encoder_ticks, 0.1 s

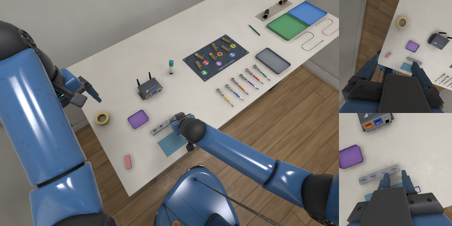R joints -4 -18 98 -20 -52 37, 418 -250 846, 49 -23 -84, -42 -91 0, 34. L joints -24 40 75 0 -114 24, 594 -18 1100, 0 0 -100, 0 -100 0, 94. Torso joints 818. Base. Camera 274 -39 1491, 28 -31 -91, -77 -64 -1
1998,1843,3163,1822,1454,2473,34,1770,2500,2898,2048,746,2326,94,818,0,0,2048

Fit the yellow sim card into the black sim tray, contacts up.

2042,1827,3153,1876,1559,2334,34,1770,2499,2898,2048,746,2326,94,818,0,0,2048
